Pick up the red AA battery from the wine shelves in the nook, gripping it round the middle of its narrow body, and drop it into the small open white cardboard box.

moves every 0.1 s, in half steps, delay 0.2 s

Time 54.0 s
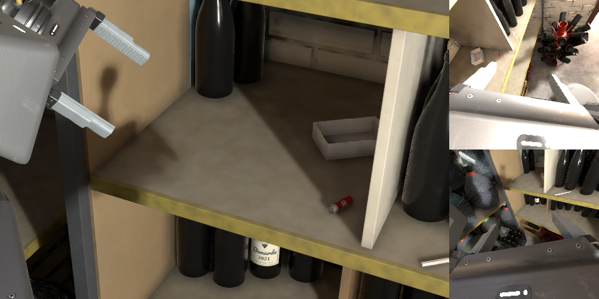C532 R552627350476535590596497527110e564636235 L474608453579562501472538412110e358585441

hold
L508508506496498500500
L519520515490496498494
L537538529480492495500
L552554544472488493495
L564566554468484493500
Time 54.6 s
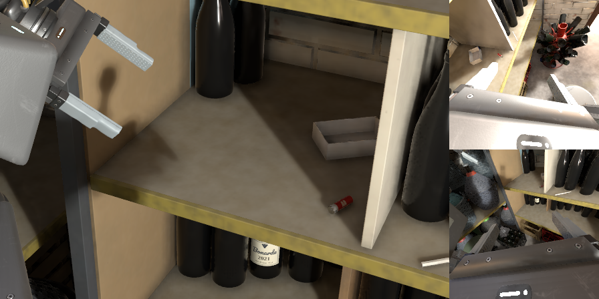C532 R552627350476535590596497527110e564636235 L476610454579561500474534410104e359586444

L572572559468482495493
L574572557470478497500
L574574555474476499489
L576574553478470503500
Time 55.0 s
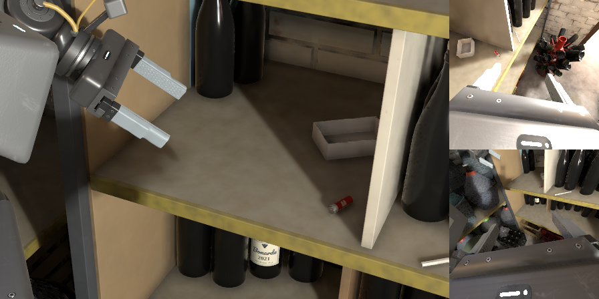C532 R552627350476535590596497527110e564636235 L489623465582557495484515402092e368592459

L578572551484466509488
L580572549487464514500
L582572547489462514488
L584570547492462512500
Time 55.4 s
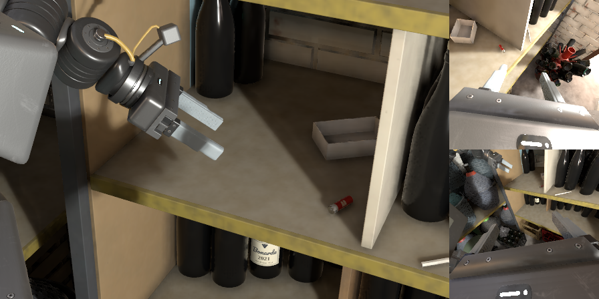C532 R552627350476535590596497527110e564636235 L506639476579561505507499400069e389600478

L586570545494462512489
L586570545494460512500e663620542
L584568543494460512494e657584520
L583564539493462514500e644546507
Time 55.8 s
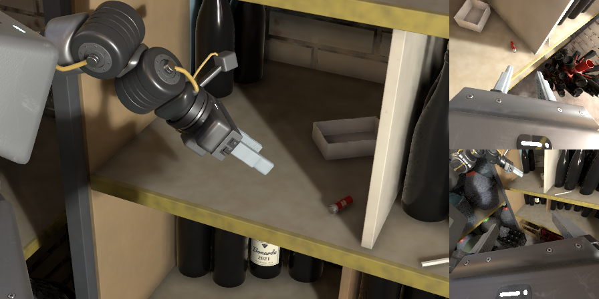C532 R552627350476535590596497527110e564636235 L521652484572567518529495404046e410615488

L579562537495462516500e636518499
L569556533497464516500e620502494
L559546530499468514500e600490492
L543534524502476512500e580488489
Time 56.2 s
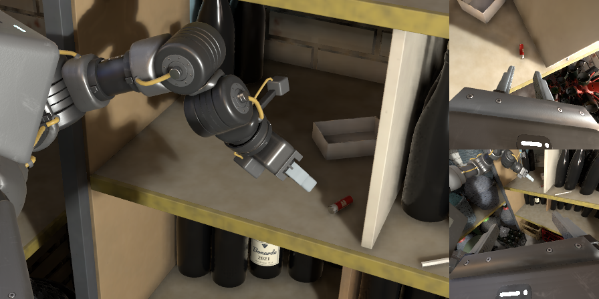C532 R552627350476535590596497527110e564636235 L537665492559575531552495415040e438627490

L529522519504482508500e558488490
L516512511e534494491
L506504504502496502500e512496498
hold
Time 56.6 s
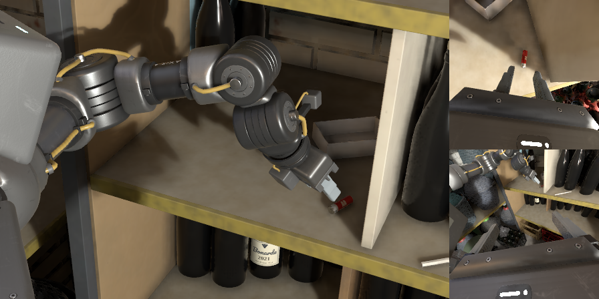C532 R552628350476535590596497527110e564636235 L545672496548578540565500424040e455625488

hold
hold
L508510508498498502500
L517520517496498504500e514490497
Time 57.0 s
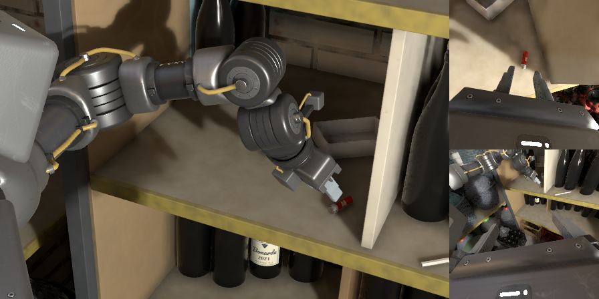C532 R552627350476535590596497527110e564636235 L545672496547578541565500424040e457625488

L529534525494498506500e522486495
L535538531494498506500e528488493
L531542527496498506500
L525538523
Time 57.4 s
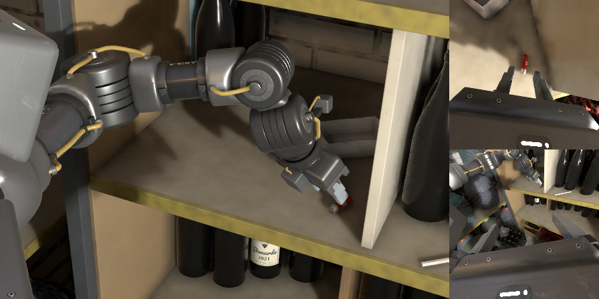C532 R552627350476535590596497527110e563636234 L550678501543581539566500425040e461623487

L519528515498500502500
L512520512
L506510506
hold
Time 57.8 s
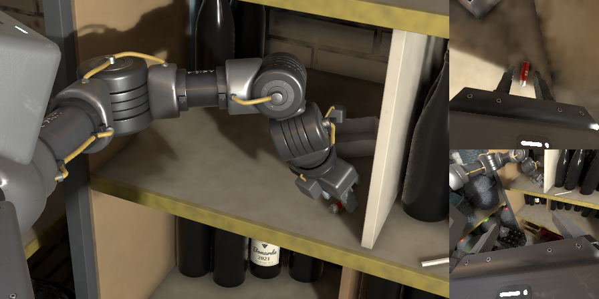C532 R552627350476535590596497527110e564636235 L554683504542583537567500426040e464625486

hold
L500500500500500500460
hold
hold
hold
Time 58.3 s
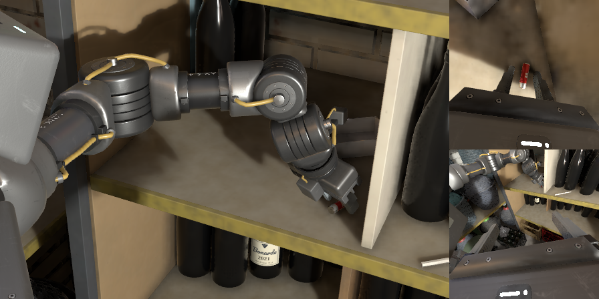C532 R552627350476535590596497527110e564636235 L555684505542583537567500426039e465626485

hold
hold
hold
hold
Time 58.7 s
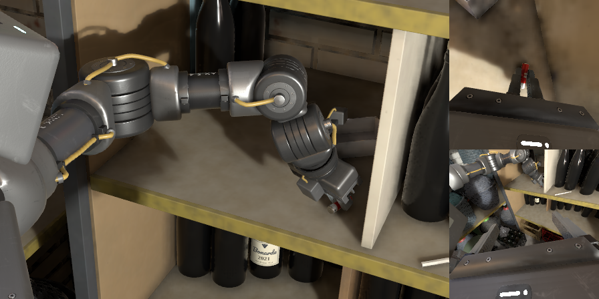C532 R552627350476535590596497527110e564636235 L555684505542583537567500426013e465626485

L496480498502500498500
L496458502504500496500
L499436524508498492500
L506430550510496490500
L517446583511496486500
L526470603513496486500
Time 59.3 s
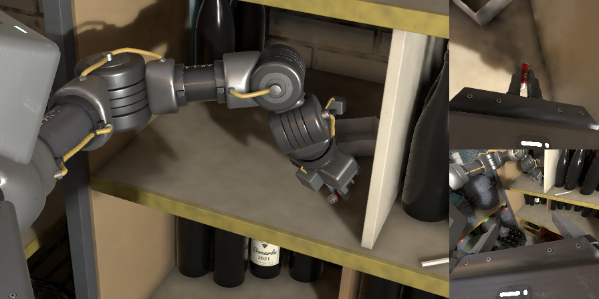C532 R552627350476535590596497527110e564636235 L554678506544581540567500426013e464623486

L530488617513496486500
L532496617512496488500
L530498615512496488500
L530498609512498488500
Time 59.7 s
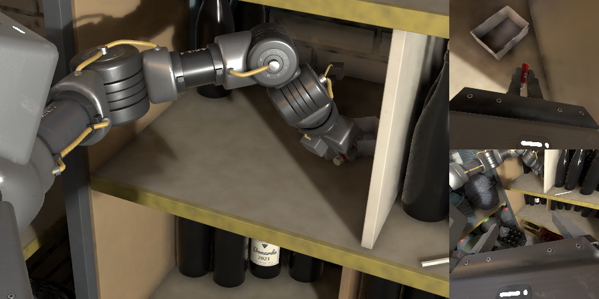C532 R552627350476535590596497527110e564636235 L559670525549574547569500428013e463622486

L526500599510498488500
L523502585508498490500
L518502563506498494500
L512502544506498496500
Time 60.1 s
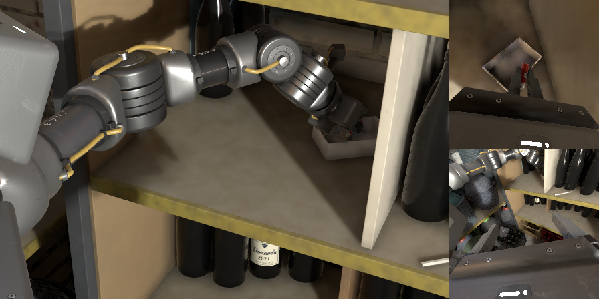C532 R552627350476535590596497527110e564636235 L564670546553567552570500429013e471623483

L507500522
hold
hold
L498500500
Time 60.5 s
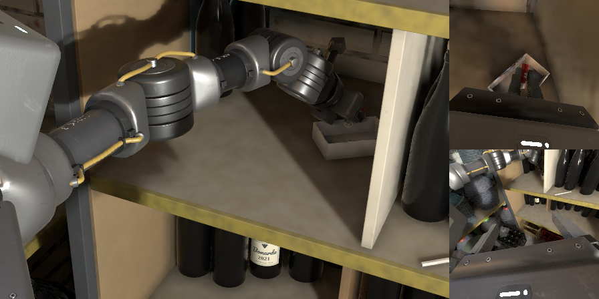C532 R552628350476535590596497527110e564636235 L567670556554563555571500430013e480623479

hold
L500510500
L500526500
L500536500500500500517
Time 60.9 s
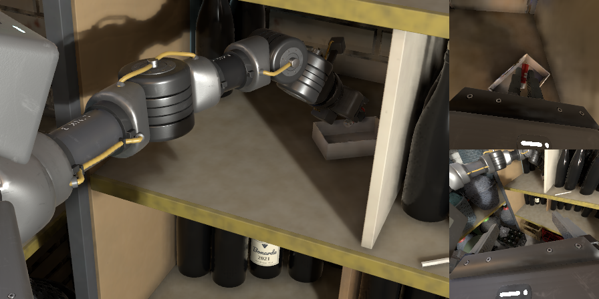C532 R552627350476535590596497527110e564636235 L567671556554563555571500430013e480623479

L500538502
L500526502
hold
L498502498
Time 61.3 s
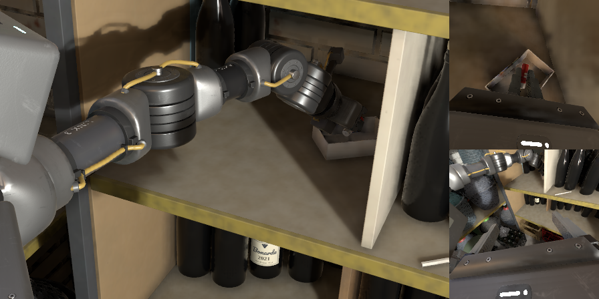C532 R552627350476535590596497527110e564636235 L567677557554563555571500430020e482627478

hold
hold
hold
hold
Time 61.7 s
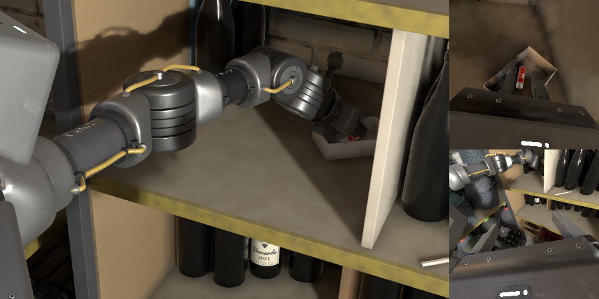C532 R552627350476535590596497527110e564636235 L566678556554563555571500430030e481627478

L498482498
L494466492500500500522
L479452475
L460454454500498500540
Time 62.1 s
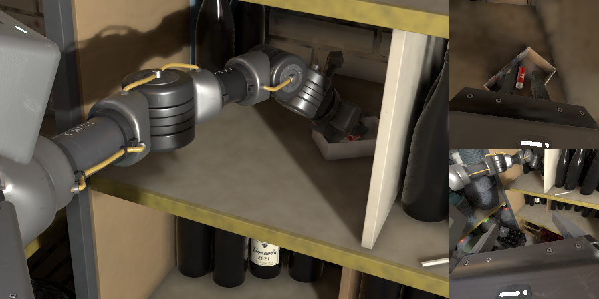C532 R552628350476535590596497527110e564636235 L566675556554563555571500430030e479626479

L442466436500498500540
L437482428500496500540
L440494432500496500540
L452498440498498500537
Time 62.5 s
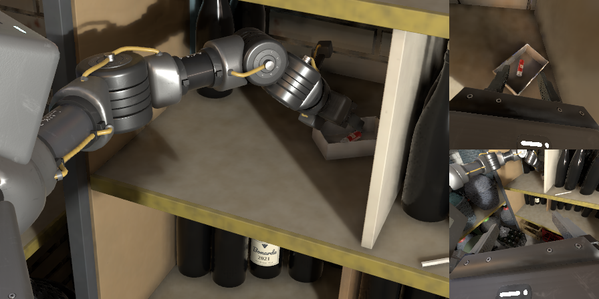C532 R552627350476535590596497527110e564636235 L558668547554563556572500431066e464624486

L466500455e460492507
L477502469e474490505
L487500485500498500500
hold
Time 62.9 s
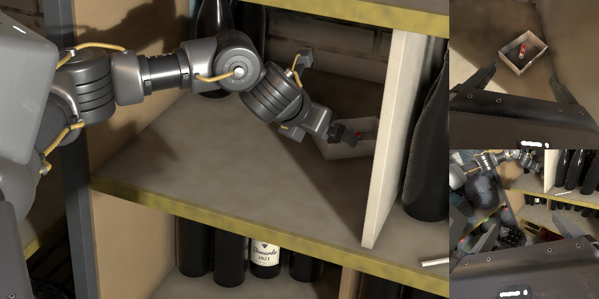C532 R552627350476535590596497527110e564636235 L550668536553563557573500432110e451624489

hold
hold
hold
hold
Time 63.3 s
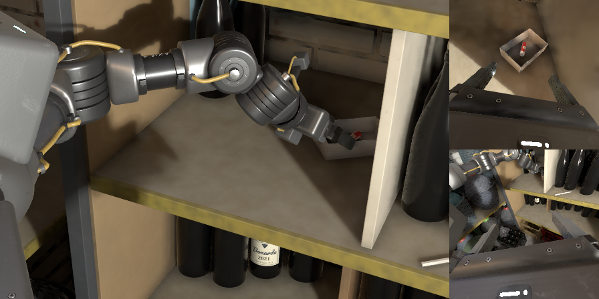C532 R552627350476535590596497527110e564636235 L548668535552563557574500433110e449623490

hold
hold
hold
hold
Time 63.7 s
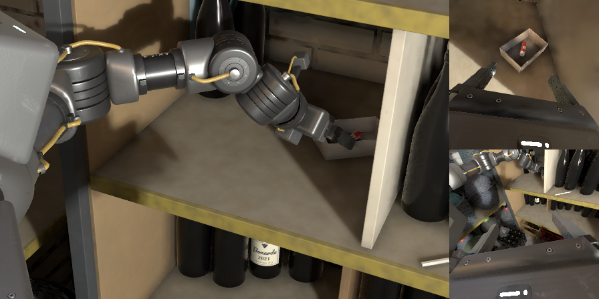C532 R552627350476535590596497527110e564636235 L548668535552563557574500433110e449623490

hold
hold
hold
hold
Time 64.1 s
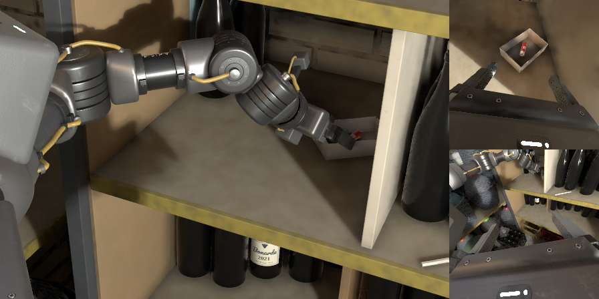C532 R552627350476535590596497527110e564636235 L548668535552563557574500433110e449623490

done
